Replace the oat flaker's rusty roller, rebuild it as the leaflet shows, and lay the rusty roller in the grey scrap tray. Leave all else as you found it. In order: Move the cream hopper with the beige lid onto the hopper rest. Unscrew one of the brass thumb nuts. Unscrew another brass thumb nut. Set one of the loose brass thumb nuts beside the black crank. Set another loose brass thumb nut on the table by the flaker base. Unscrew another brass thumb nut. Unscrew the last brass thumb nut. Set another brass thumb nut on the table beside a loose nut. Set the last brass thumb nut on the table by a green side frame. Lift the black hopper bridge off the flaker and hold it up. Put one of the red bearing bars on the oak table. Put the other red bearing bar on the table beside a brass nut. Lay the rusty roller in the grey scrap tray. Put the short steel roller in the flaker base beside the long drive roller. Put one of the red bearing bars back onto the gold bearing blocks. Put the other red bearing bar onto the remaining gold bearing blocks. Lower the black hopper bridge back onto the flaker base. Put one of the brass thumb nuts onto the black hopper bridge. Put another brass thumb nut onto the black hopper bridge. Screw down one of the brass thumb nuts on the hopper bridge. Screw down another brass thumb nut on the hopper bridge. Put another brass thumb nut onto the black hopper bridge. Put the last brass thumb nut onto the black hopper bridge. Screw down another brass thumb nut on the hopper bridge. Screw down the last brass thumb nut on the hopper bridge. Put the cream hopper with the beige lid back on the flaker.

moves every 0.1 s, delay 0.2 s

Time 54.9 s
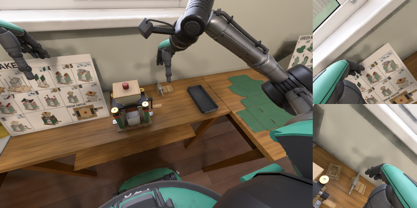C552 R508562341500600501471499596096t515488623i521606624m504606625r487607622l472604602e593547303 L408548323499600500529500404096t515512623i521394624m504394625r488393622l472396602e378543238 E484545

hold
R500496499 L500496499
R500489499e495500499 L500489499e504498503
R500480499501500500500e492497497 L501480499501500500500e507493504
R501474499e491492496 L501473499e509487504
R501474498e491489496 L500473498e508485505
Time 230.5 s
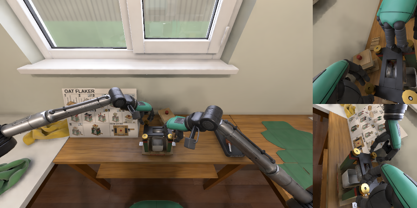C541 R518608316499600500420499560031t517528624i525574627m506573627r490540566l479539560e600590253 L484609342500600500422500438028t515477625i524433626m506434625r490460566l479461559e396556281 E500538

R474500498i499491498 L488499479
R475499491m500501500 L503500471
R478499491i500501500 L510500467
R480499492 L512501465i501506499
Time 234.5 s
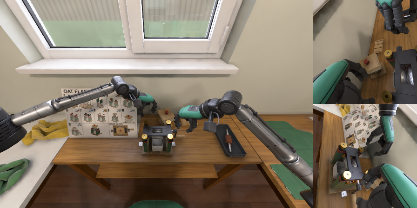C541 R532598321500600500421500561027t515526624i524568625m506568625r490540566l479539560e606583253 L488601350498600501418498443051t515486625i524420626m507420626r490460566l479461559e402554287 E500538

R525492497 L541509527503509504500i499491500
R512496499 L536517523503509503500i500495499
L528523519503508503500
L515522511502505502500
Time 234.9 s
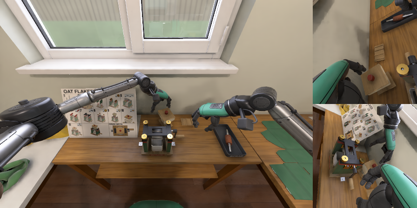C541 R549593319500600500421500561027t515526624i524568625m506568625r490540566l479539560e614576243 L507605363491600504410494457096t515509624i523399626m507397626r490460566l479461559e428555299 E500538

L505515504i500499500e509503501
L500508500e499501499
hold
L499500500
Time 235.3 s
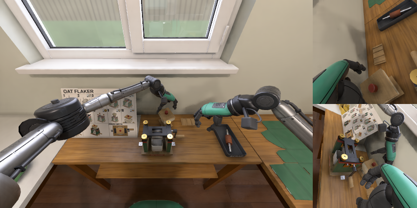C541 R549592319500600500421500561027t515526624i524568625m506568625r490540566l479539560e614576243 L513612367489599506408492462096t515509624i524397625m507397626r490460566l479461559e435556299 E500538

hold
hold
hold
L500508500
L500516500
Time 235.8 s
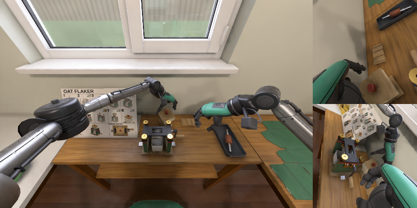C541 R549592319500600500421500561027t515526624i524568625m506568625r490540566l479539560e615576243 L513613367489599507408493462096t515510624i524397625m507397626r490460566l479461559e435557299 E500538

L500522500
L500523501
L500522500
L500517500
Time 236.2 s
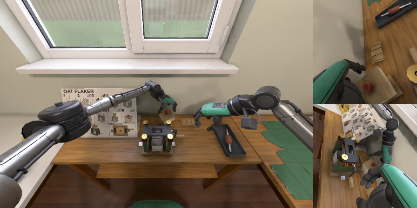C541 R549592319500600500421500561027t515526624i524568625m506568625r490540566l479539560e615576243 L513619367489599507408493462096t515510624i524397625m507397626r490460566l479461559e436559299 E500538

L500510500
hold
hold
hold
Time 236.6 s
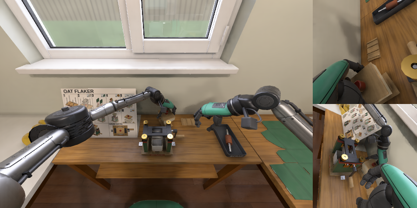C541 R549592319500600500421500561027t515526624i524568625m506568625r490540566l479539560e615576243 L513626367489599507408493462096t515510624i524397625m507397626r490460566l479461559e438563298 E500538

Lt500494500i500505500m500504499
hold
Lt500494500i500505500m500505500
Lt500495500i500505500m500506500
Lt500494500i500505500m500506500
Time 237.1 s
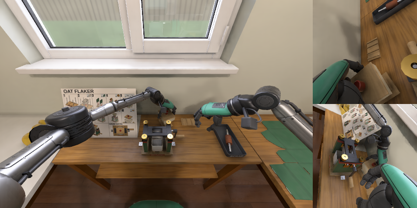C541 R549592319500600500421500561027t515526624i524568625m506568625r490540566l479539560e615576243 L513627367489599507408493462088t515504624i524402625m507400625r490460566l479461559e438563298 E500538

Lt500494500i500505500m500505500
Lt500494500i500505500m500505500
Lt500494500i500505500m500505500
Lt500499500i500499500m500505500
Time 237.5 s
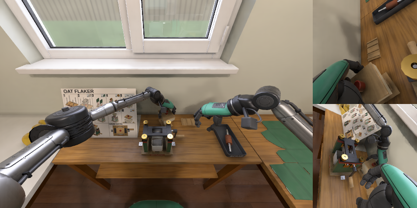C541 R549592319500600500421500561027t515526624i524568625m506568625r490540566l479539560e615576243 L513626367489599507408493462075t515497624i524408625m506407625r490460566l479461559e438563298 E500538

Lt500491500i500503500m500503500
Lt501482500i499508501m500507500r500500497l500500498
Lt501474499i499512501m500510500
L500496499t501476499m500511499r500500497l501500497
L500491499t501476498i499513500m500512499r500500497l501499497
L500484500
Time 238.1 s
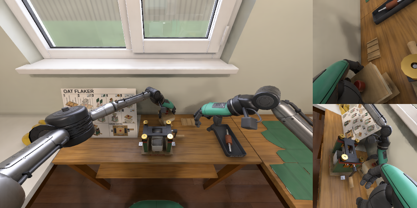C541 R549592319500600500421500561027t515526624i524568625m506568625r490540566l479539560e615576243 L513626367489599507408493462071t515495624i524408626m507409625r490460563l479461557e438563298 E500538

L500479500r500500497l500500498
L500473499500496500500r500500497l500500498e492486504
L499467497500488500500e488482504
L498463495500482500500r500499497l500499498e485481503
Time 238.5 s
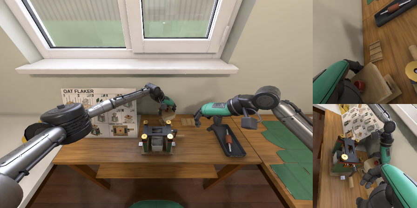C541 R549592319500600500421500561027t515526624i524568625m506568625r490540566l479539560e615576243 L513620367489599507408493461071t515495624i524409625m507409625r490460560l479461554e436560298 E500538

L497463491500480500500e485481502
L495465487500480500500e485482501
L493466483500480500500r500499499l500499499
L492468479499480500500
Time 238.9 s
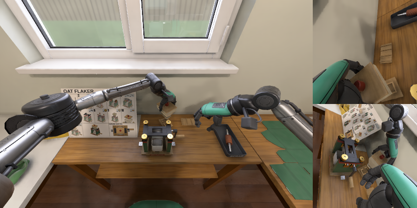C541 R549592319500600500421500561027t515526624i524568625m506568625r490540566l479539560e615576243 L512605364488599505421493439071t515495624i524409625m507409625r490459557l478460552e430553300 E500538

L491471477499480500500
L490473475499480500500r500499499
L489476472499480500500
L489479469499480500500
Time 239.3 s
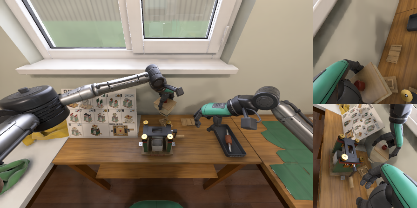C541 R549593319500600500421500561027t515526624i524568625m506568625r490540566l479539560e615576243 L508592355488599501442494419071t515495624i524409625m507409625r490458557l478459551e424547299 E500538

L488482468499480501500e493489499
L487486467499480501500e494490499
L487491466499480501500e495494499
L488500467499480500500e500500500
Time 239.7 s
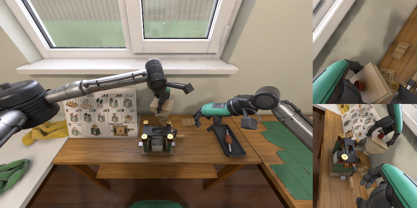C541 R549593319500600500421500561027t515526624i524568625m506568625r490540566l479539560e615576243 L503583342488599497468494405071t515495624i524409625m507409625r490457556l478459551e419543298 E500538

L489513471499479500500e502506500
L492520480499484501500
L496520491499492501500
L499515497
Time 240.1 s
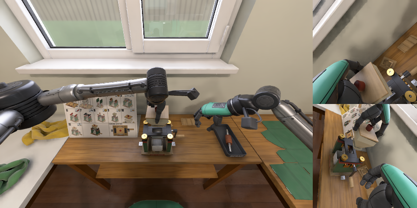C541 R549592319500600500421500561027t515526624i524568625m506568625r490540566l479539560e615576244 L499585329490599494497494400071t515495624i524409625m507409625r490457556l478459551e418543298 E500538

L500507500
hold
hold
hold
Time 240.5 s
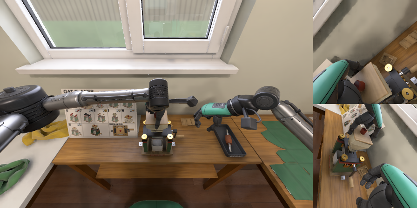C541 R549593319500600500421500561027t515526624i524568625m506568625r490540566l479539560e615576243 L498591328490599493501493400071t515495624i524409625m507409625r490457556l478459551e418546298 E500538

hold
L501500499
L501503499502501501500
L502505498504501501500
L502505498
L500505499
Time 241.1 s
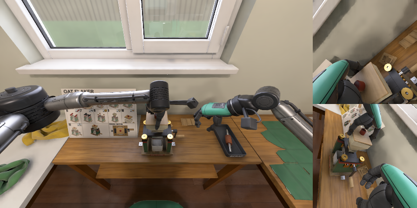C541 R549593319500600500421500561027t515526624i524568625m506568625r490540566l479539560e615576243 L498592328489599495500495400071t515495624i524409625m507409625r490457556l478459551e419546298 E500538

L500505500
L500505500
L500505500
L500505500
